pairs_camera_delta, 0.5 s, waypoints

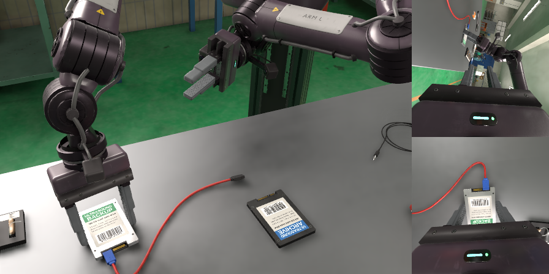R -157 141 687, 15 89 43, -86 33 -39, 69. L -26 -96 807, -61 57 -56, 6 -66 -74, 30. Camera 560, 0 -77 -64

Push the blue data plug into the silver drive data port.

R: position x=-1 y=-1 z=+1 rotation rx=+0.1 ry=+0.0 rz=+0.0 grip=-9 | L: position x=-1 y=+0 z=+0
